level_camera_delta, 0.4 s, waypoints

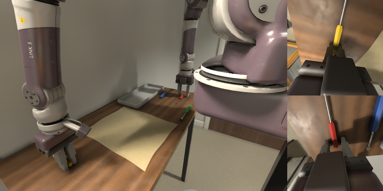R 239 339 789, 0 100 -1, -86 1 51, 40. L -228 339 298, 0 100 0, 48 0 88, 16. Base. Camera 351, -1 40 92, 100 1 0

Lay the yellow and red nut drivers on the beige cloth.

R500501500500500500461 L500500500500500500485 B500500500
